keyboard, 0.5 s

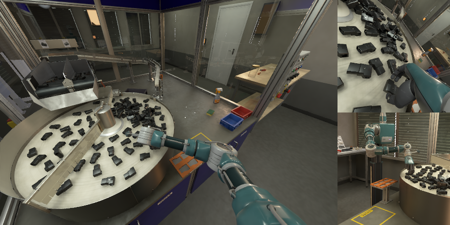R -95 579 445, 0 100 -1, 18 1 98, 40, tips 15 20 124, 23 75 125, 6 75 125, -10 40 66, -22 39 59. Base. Camera 1537, 0 60 80, 100 0 0

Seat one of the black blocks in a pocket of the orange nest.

> f3 w1 x1 thumb 0 -5 2 index 0 2 0 middle 0 1 1 ring 0 0 2 little 0 0 2
